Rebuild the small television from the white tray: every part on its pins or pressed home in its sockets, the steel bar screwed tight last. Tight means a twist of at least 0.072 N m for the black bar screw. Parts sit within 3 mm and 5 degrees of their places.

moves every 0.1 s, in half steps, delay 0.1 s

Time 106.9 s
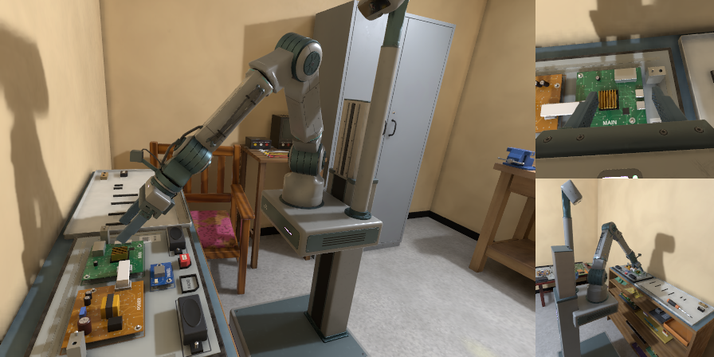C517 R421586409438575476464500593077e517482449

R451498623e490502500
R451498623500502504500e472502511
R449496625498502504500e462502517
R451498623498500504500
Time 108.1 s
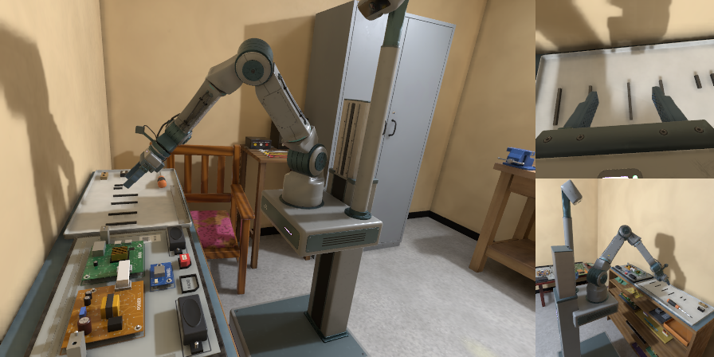C517 R390585487435572475464500593077e486488465

R451502623502502496500
R451502623502502496500
R453502623
R453502623502500498500
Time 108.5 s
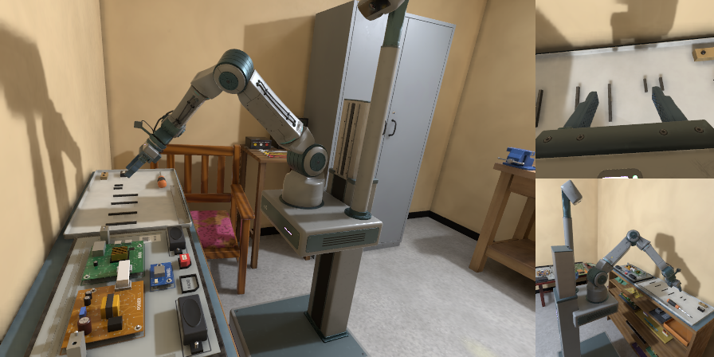C517 R380586513437574476465500594077e472495478

R453502623502500496500e440550570
R453502621e444554571
R455500619
R457500611502500500500
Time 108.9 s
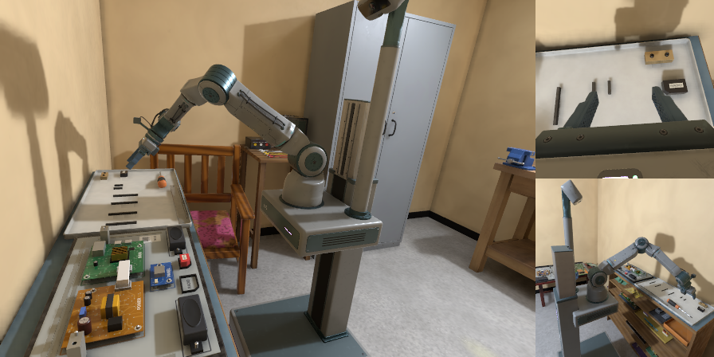C517 R370586539439575476464500593077e460506494

R464500595
R472504571
R481510547500502500500
R489514526
